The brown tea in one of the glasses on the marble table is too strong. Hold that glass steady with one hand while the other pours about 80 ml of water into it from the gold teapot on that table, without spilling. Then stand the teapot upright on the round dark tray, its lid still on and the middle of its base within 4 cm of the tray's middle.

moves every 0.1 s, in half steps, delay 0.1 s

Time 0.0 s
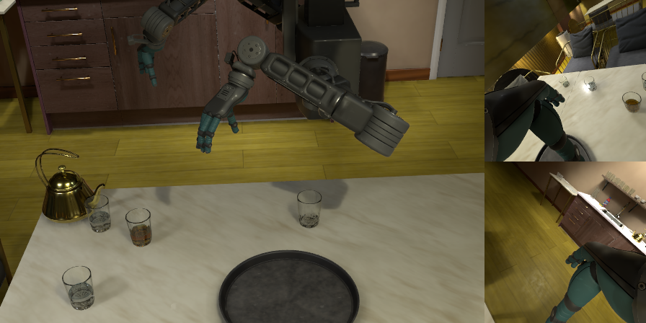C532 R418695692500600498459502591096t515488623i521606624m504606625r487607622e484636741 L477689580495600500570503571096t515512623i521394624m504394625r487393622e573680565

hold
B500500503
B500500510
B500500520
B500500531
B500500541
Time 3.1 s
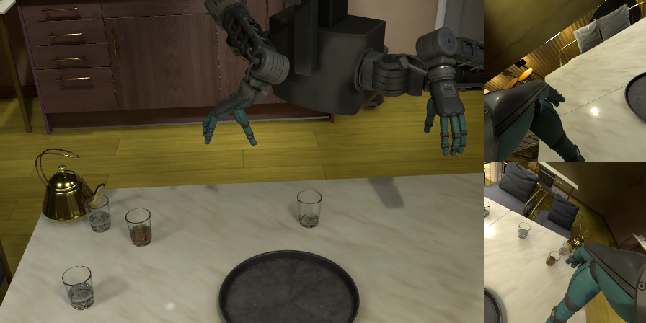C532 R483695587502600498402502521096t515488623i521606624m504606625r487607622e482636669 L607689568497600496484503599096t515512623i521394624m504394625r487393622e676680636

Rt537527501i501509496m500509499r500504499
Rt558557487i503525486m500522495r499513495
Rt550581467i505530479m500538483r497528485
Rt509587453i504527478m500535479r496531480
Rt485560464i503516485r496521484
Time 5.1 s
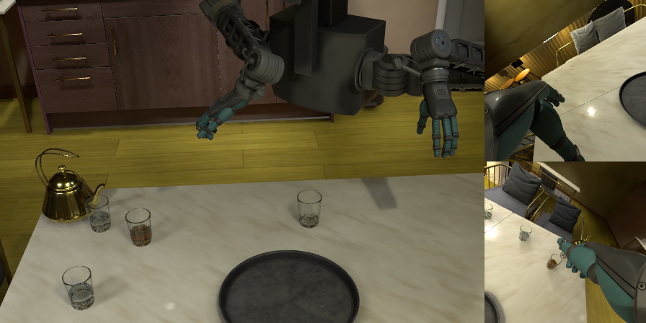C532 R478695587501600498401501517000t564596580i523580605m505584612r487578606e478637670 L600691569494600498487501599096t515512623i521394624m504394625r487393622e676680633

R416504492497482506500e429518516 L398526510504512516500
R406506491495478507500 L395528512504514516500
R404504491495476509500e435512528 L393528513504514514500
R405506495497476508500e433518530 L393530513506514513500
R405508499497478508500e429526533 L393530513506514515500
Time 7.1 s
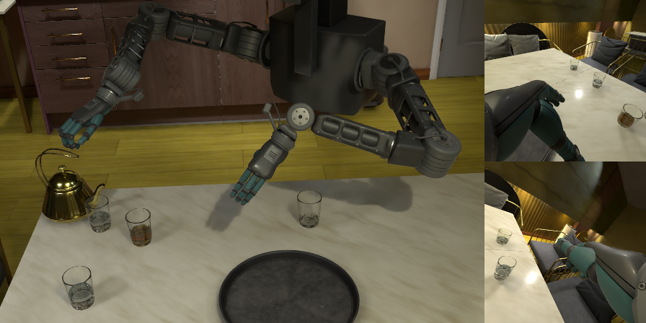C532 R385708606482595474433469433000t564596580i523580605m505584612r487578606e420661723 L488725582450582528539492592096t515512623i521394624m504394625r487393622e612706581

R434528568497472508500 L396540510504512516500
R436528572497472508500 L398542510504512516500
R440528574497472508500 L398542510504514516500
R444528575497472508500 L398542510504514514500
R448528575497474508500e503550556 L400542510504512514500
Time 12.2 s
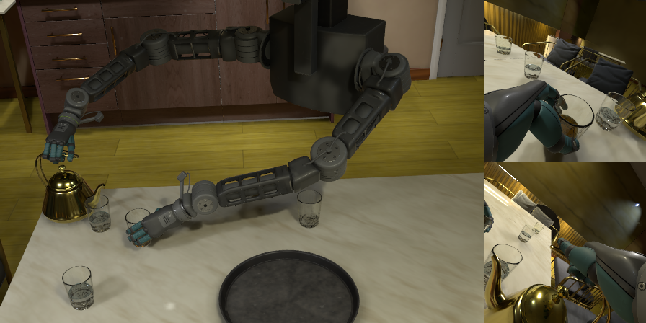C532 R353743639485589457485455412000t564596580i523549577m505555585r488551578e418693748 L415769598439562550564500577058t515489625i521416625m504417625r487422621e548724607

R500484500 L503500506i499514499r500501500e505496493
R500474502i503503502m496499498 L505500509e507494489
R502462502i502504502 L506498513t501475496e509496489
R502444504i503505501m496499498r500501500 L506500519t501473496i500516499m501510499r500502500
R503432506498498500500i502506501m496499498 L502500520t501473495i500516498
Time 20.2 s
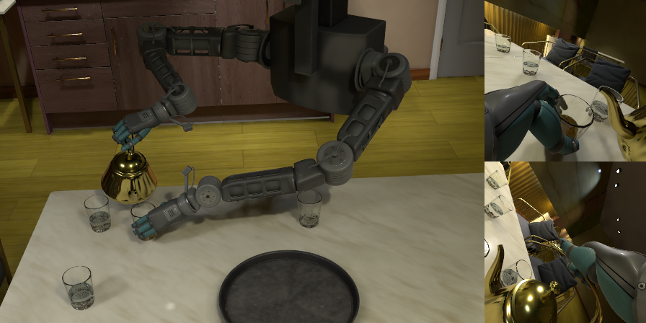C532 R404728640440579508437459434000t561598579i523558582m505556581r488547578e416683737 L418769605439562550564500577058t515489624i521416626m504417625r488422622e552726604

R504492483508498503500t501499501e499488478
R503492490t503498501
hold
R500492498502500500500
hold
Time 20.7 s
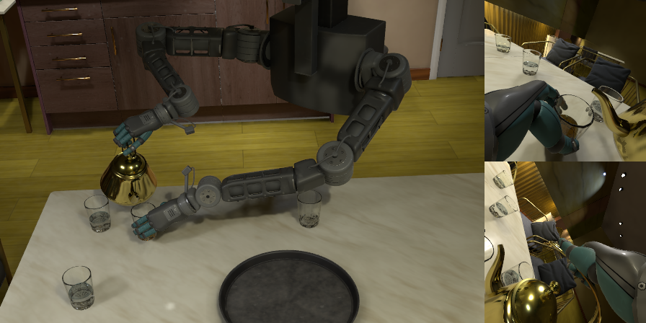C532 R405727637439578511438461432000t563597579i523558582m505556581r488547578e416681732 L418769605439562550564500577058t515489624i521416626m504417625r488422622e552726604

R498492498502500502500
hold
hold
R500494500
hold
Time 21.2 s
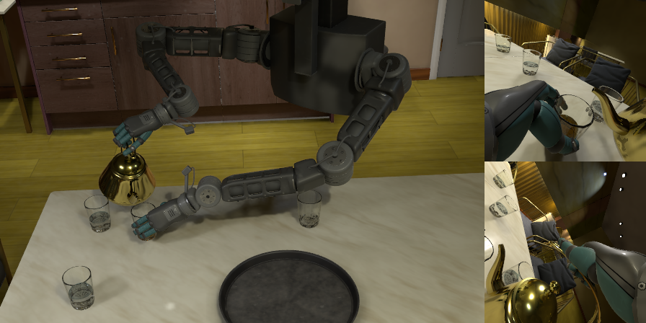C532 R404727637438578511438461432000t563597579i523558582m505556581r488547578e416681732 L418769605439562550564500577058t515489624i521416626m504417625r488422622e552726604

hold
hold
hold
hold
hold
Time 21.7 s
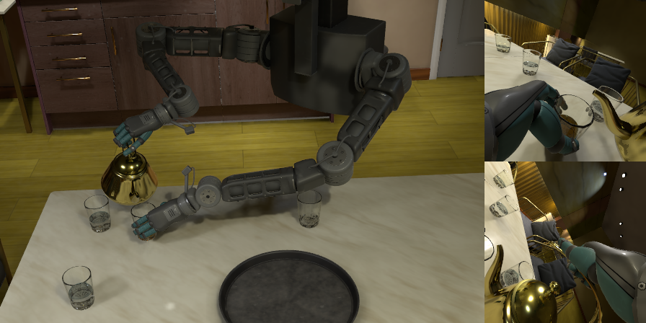C532 R405728637439578511438461432000t563597579i523558582m505556581r488547578e416681732 L418769605439562550564500577058t515489624i521416626m504417625r488422622e552726604

hold
hold
hold
hold
hold
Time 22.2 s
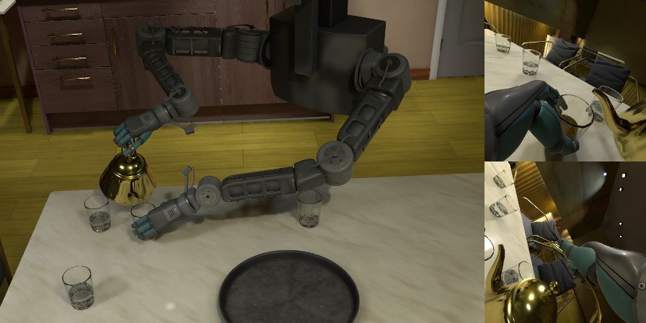C532 R404728637438578511438461432000t563597579i523558582m505556581r488547578e416681732 L418769605439562550564500577058t515489624i521416626m504417625r488422622e552726604

hold
hold
hold
hold
hold
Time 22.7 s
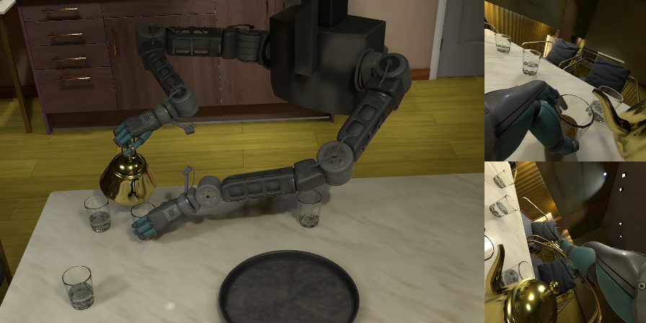C532 R404728637438578511438461432000t563597579i523558582m505556581r488547578e416681732 L418769605439562550564500577058t515489624i521416626m504417625r488422622e552726604

hold
hold
hold
hold
hold
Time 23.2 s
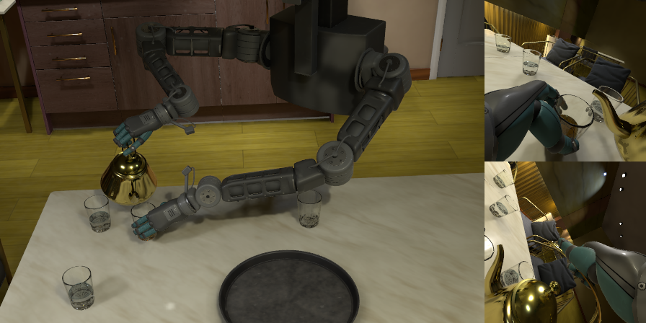C532 R404728637439578511438461432000t563597579i523558582m505556581r488547578e416681732 L418769605439562550564500577058t515489624i521416626m504417625r488422622e552726604

hold
hold
hold
hold
hold
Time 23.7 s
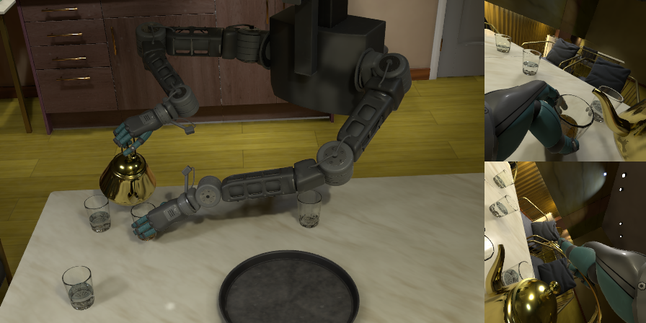C532 R404728637438578511438461432000t563597579i523558582m505556581r488547578e416681732 L418769605439562550564500577058t515489624i521416626m504417625r488422622e552726604

hold
hold
hold
hold
hold
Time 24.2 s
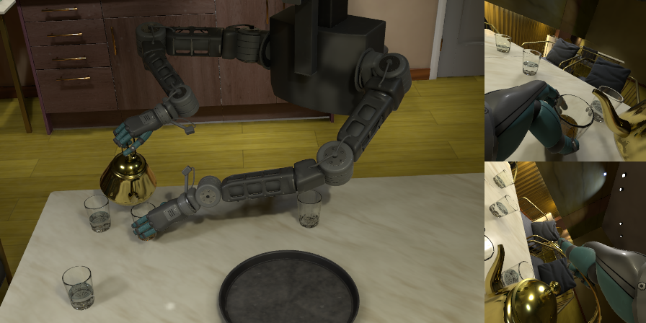C532 R404728637438578511438461432000t563597579i523558582m505556581r488547578e416681732 L418769605439562550564500577058t515489624i521416626m504417625r488422622e552726604

hold
hold
hold
hold
hold
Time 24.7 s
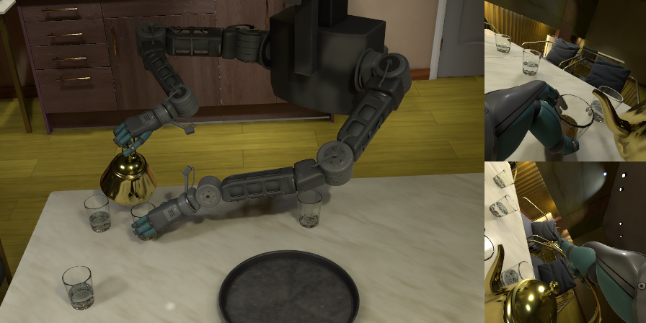C532 R404728637439578511438461432000t563597579i523558582m505556581r488547578e416681732 L418769605439562550564500577058t515489624i521416626m504417625r488422622e552726604

hold
hold
hold
hold
hold
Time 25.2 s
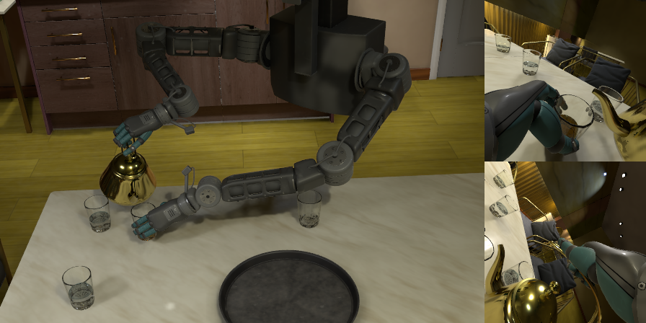C532 R404728637438578511438461432000t563597579i523558582m505556581r488547578e416681732 L418769605439562550564500577058t515489624i521416626m504417625r488422622e552726604

hold
hold
hold
hold
hold
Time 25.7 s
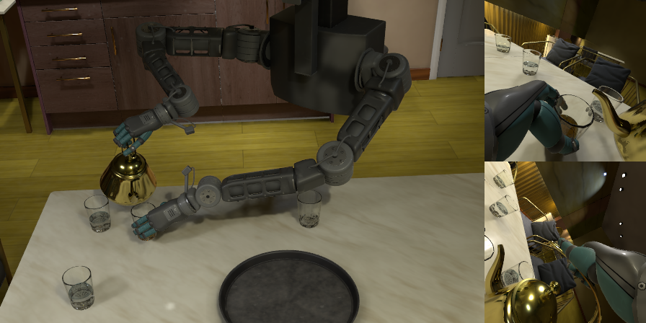C532 R404728637439578511438461432000t563597579i523558582m505556581r488547578e416681732 L418769605439562550564500577058t515489624i521416626m504417625r488422622e552726604

hold
hold
hold
hold
hold
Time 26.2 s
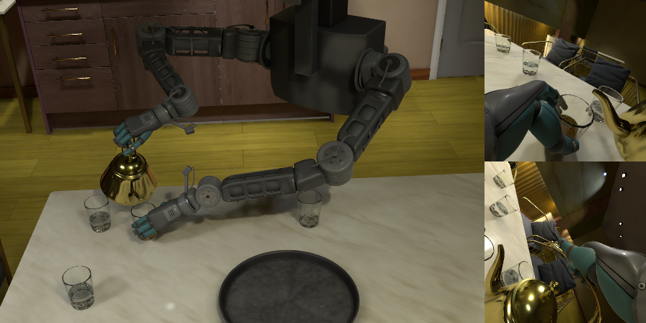C532 R404728637439578511438461432000t563597579i523558582m505556581r488547578e416681732 L418769605439562550564500577058t515489624i521416626m504417625r488422622e552726604

hold
hold
hold
hold
hold
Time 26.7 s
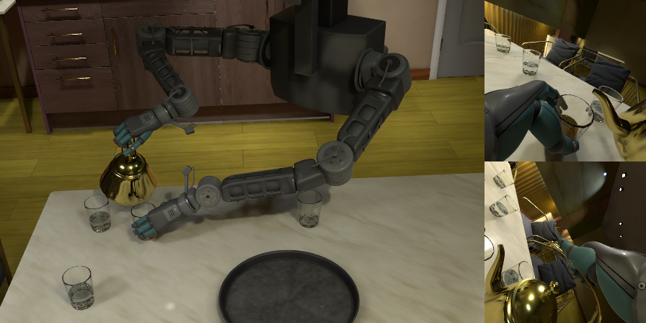C532 R404728637439578511438461432000t563597579i523558582m505556581r488547578e416681732 L418769605439562550564500577058t515489624i521416626m504417625r488422622e552726604

hold
hold
hold
hold
hold
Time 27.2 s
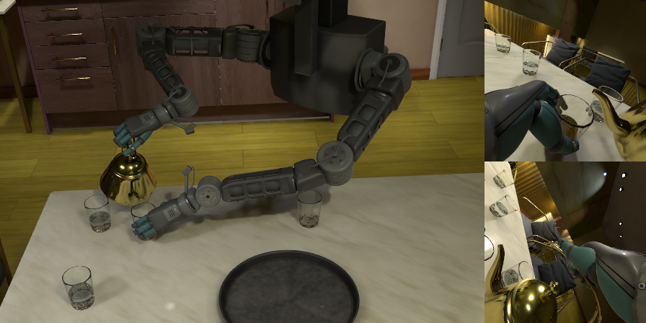C532 R404728637439578511438461432000t563597579i523558582m505556581r488547578e416681732 L418769605439562550564500577058t515489624i521416626m504417625r488422622e552726604

hold
hold
hold
hold
hold
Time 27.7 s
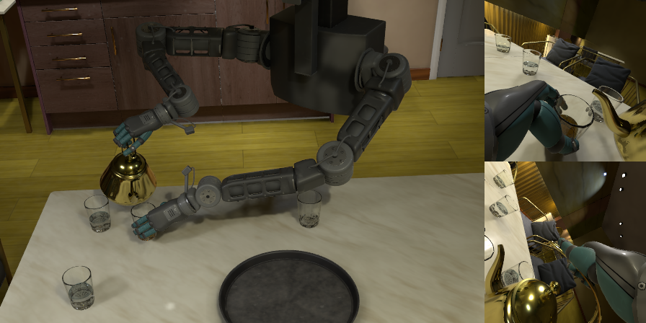C532 R404728637439578511438461432000t563597579i523558582m505556581r488547578e416681732 L418769605439562550564500577058t515489624i521416626m504417625r488422622e552726604

hold
hold
hold
R502492498504500502500
R504494498506500501500
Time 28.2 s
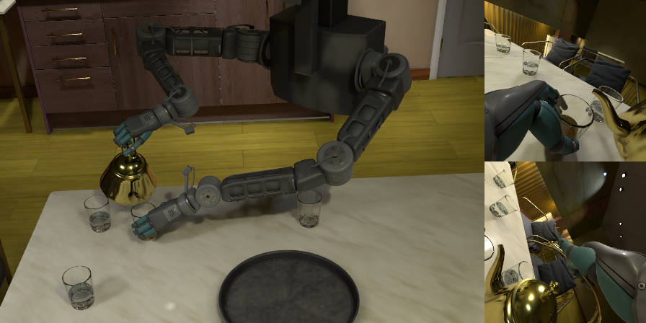C532 R405728637438578511438461432000t563597579i523558582m505556581r488547578e416681732 L418769605439562550564500577058t515489624i521416626m504417625r488422622e552726604

R504494498508500503500
R506494497510500503500
R508494497513500505500
R507494495515500504500
R505494493515500504500
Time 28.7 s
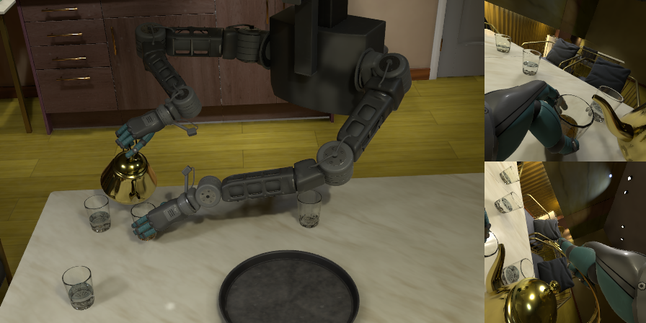C532 R406728637437575517439465429000t563597579i523558582m505556581r488547579e416681729 L418769605439562550564500577058t515489624i521416626m504417625r488422622e552726604

R505494491513500505500
R503492492511500505500
R501492494
R500492496504500502500
hold
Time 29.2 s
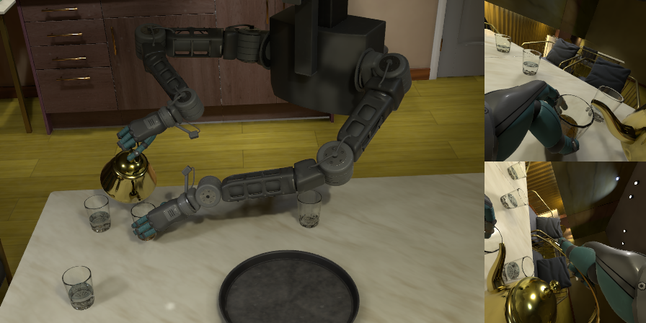C532 R407727636435572522440469427000t563597579i523558582m505556581r488547579e416680725 L418769605439562550564500577058t515489624i521416626m504417625r488422622e552726604

hold
hold
hold
R498492498504500502500
hold
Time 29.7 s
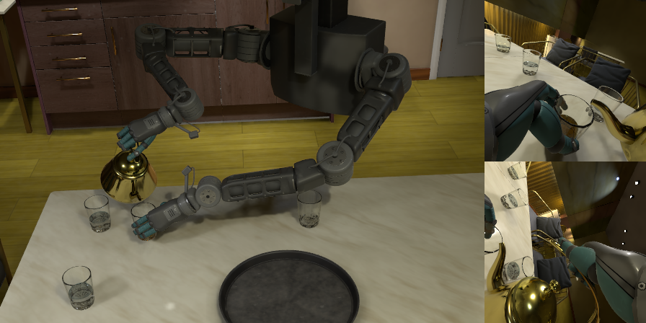C532 R407727636435573523440469426000t563597579i523558582m505556581r488547579e416680724 L418769605439562550564500577058t515489624i521416626m504417625r488422622e552726604

hold
R498494498
hold
hold
hold
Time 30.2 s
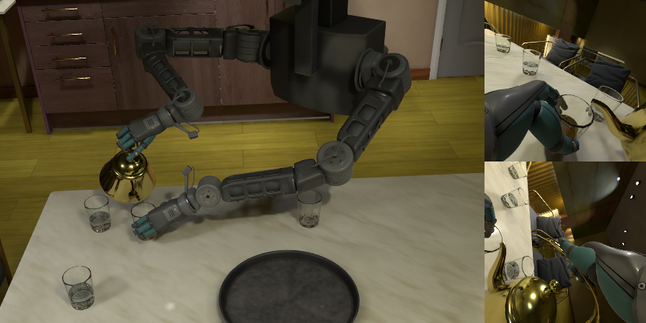C532 R406727636435572523440469426000t563597578i523558582m505556581r488547579e416680724 L418769605439562550564500577058t515489624i521416626m504417625r488422622e552726604

hold
hold
hold
hold
hold
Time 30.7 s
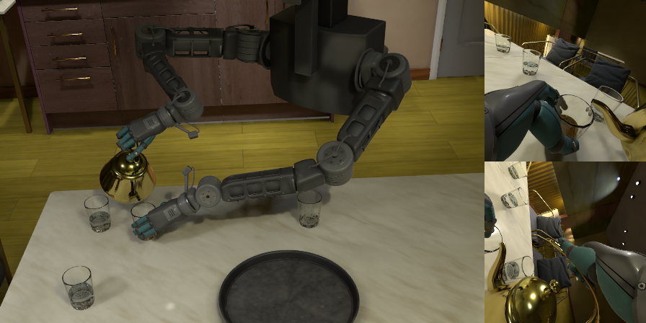C532 R406727636435572523440469426000t563597578i523558582m505556581r488547579e416680724 L418769605439562550564500577058t515489624i521416626m504417625r488422622e552726604

hold
hold
R502490496504500504500
R501488492509500505500
R503486490511500505500
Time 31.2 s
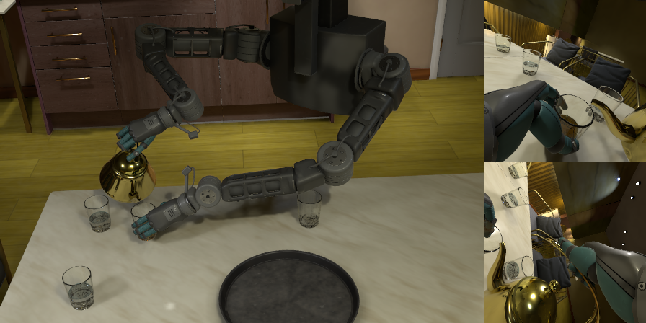C532 R407727636434571524440470426000t563597578i523558582m505556581r488547579e417680724 L418769605439562550564500577058t515489624i521416626m504417625r488422622e552726604

R503488492510500503500
R501490494
Lt501474496m501510498r499502499
hold
hold
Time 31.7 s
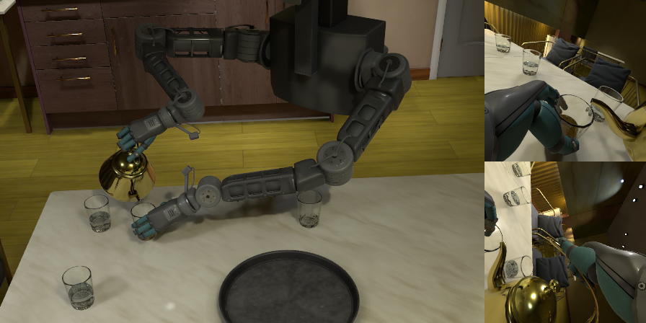C532 R407726635434570527440472425000t563598578i523558582m505556581r488547579e417679721 L418769605439562550564500577058t515489624i521416626m504417625r487422621e552726604

hold
hold
hold
hold
hold
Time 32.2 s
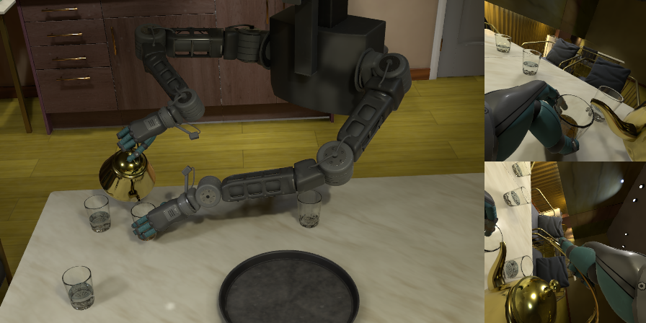C532 R407726635434570527440472425000t563598578i523558582m505556581r488547579e417679721 L418769605439562550564500577058t515489624i521416626m504417625r487423621e552726604

hold
hold
hold
R500492498504500504500
R500490496506500503500
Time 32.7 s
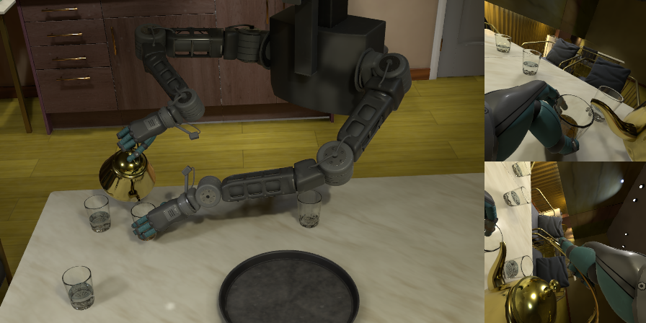C532 R407726635434570527440472425000t563598578i523558582m505556581r488547579e417679721 L418769605439562550564500577058t515489624i521416626m504417625r487423621e552726604

R501488492509500505500
R503488490511500505500
R503488490511498505500
hold
R500492498504500502500
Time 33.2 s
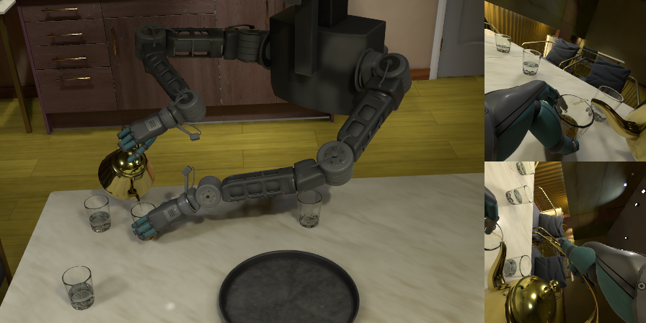C532 R407725633431566530442475423000t562598578i523558582m505556581r488547579e417678718 L418769604439562550564500577058t515489624i521416626m504417625r487423621e552726604

hold
R500494498504500502500
hold
hold
Lt500473496i499516499r501501500
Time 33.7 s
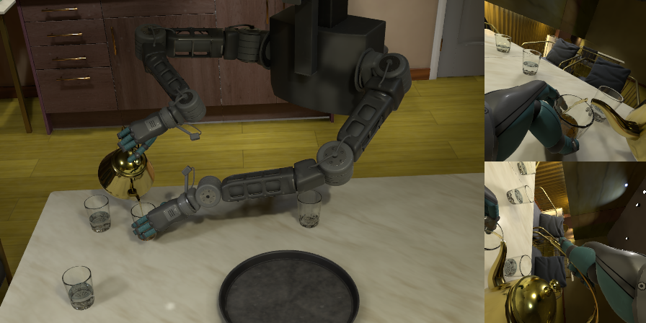C532 R408725633432566531442475423000t562598578i523558582m505556581r488547579e417678718 L418769605439562550564500577058t515489624i521416626m504417625r487423621e552726604

hold
hold
Lt501472495r500502500
Lt501470495i499517498m501511498
hold
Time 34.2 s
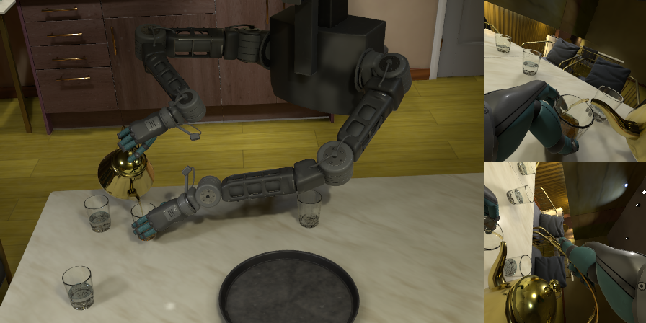C532 R407725633432566530442475423000t562598578i523558582m505556581r488547579e417678718 L418769605439562550564500577058t514489624i521416626m504417625r487422621e552726604

hold
hold
R500492496504500504500
R500492496506500503500
R500492496
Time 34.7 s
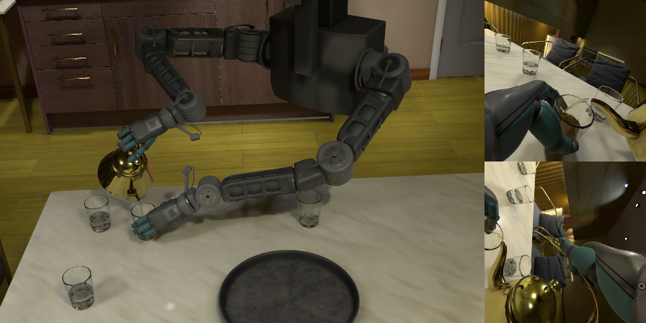C532 R407724633431566531442475423000t562598578i523558582m505556581r488547579e417678718 L418769605439562550564500577058t514489624i521416626m504417625r487423621e552726604

hold
hold
Lt502471495i500516498
hold
hold
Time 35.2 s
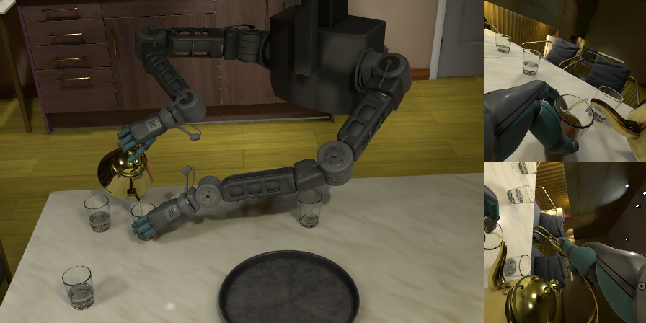C532 R408724633431565531442476422000t562598578i523558582m505556581r488547579e418678717 L418769605439562550564500577058t514489624i521416626m504417625r487423621e552726604

hold
hold
hold
Lt502472496i499515499
hold
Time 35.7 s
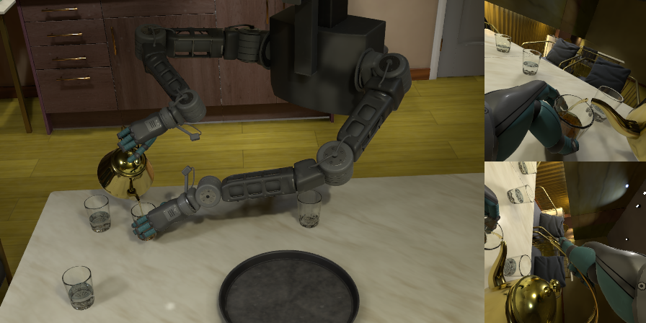C532 R407724633431565531442476422000t562598578i523558582m505556581r488547579e418678717 L418769605439562550564500577058t514490624i521416626m505417625r487423621e552726604

hold
hold
R500492498504500502500 Lt502471494i499516498
R502492496 Lt503470494i499517498m500511497
R502492496506500503500
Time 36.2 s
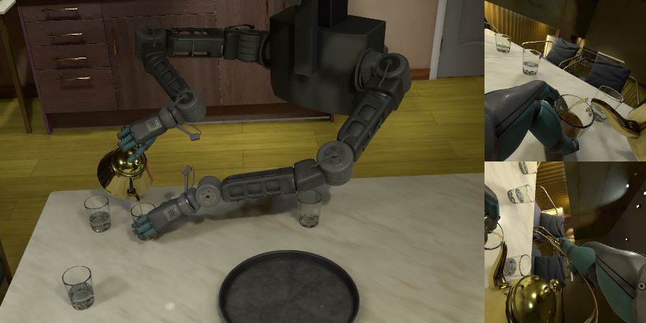C532 R408724633431565532442476422000t562598578i523558582m505556581r488547579e418677717 L418769605439562550564500577058t515489624i521416626m505417625r487423621e552726604

hold
hold
Lt502471495i499516498r501501500
Lt502472495m500510498
Lt501473495i499515498
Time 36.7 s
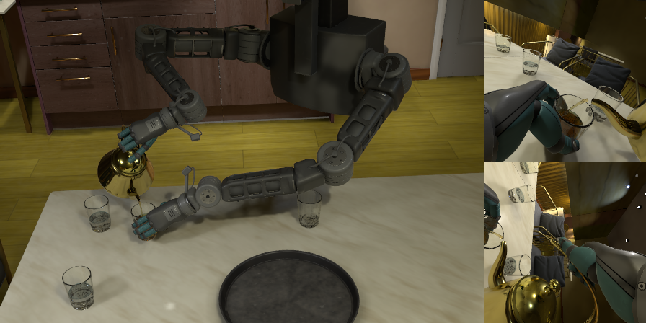C532 R408724633431565533442477422000t562598578i523558582m505556581r488547579e418677716 L418769605439562550564500577058t515489624i521416625m504417625r488423621e552726604

Lt501474496i499515499
Lt501475496i499514499
Lm501509498
Lt501476496
Li500514499
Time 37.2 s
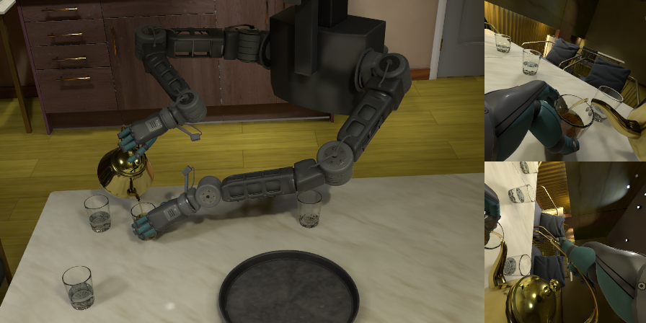C532 R408724633431565532442477422000t562598578i523558582m505556581r488547579e418677716 L418769605439562550564500577058t515489624i521416625m504417625r488422621e552726604

Lt501475496i500515499
Lt501473496m500510498
hold
Lr500502500
Lm501510498
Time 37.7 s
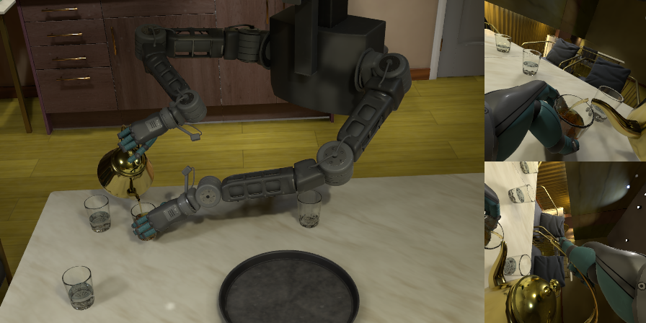C532 R408724633431565532442477422000t562598578i523558582m505556581r488547579e418677716 L418769605439562550564500577058t515489624i521416626m504417625r488422621e552726604

Lt502472495i499516498
hold
hold
hold
hold
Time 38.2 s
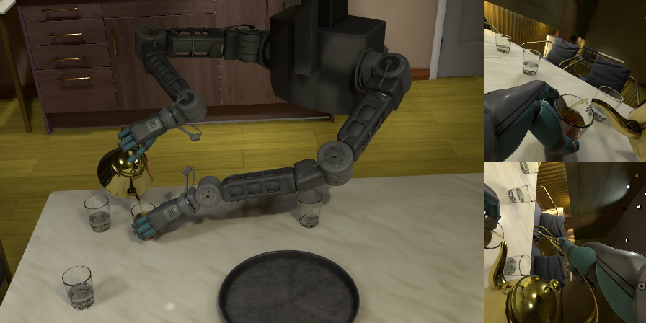C532 R408724633431565532442477422000t562598578i523558582m505556581r488547579e418677716 L418769605439562550564500577058t515489624i521416625m504417625r488423621e552726604

hold
hold
Lt501473496i499515499r500501500
hold
hold
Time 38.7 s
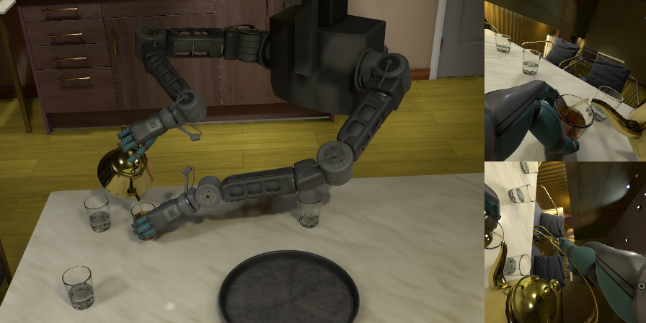C532 R408724633431565532442477422000t562598578i523558582m505556581r488547579e418677716 L418769605439562550564500577058t515489624i521416625m504417625r487422621e552726604

hold
R498494500500500502500
R496498504496500498500
R495502509492500497500e495500523 Lt502472495
R493502513488500497500e495504527
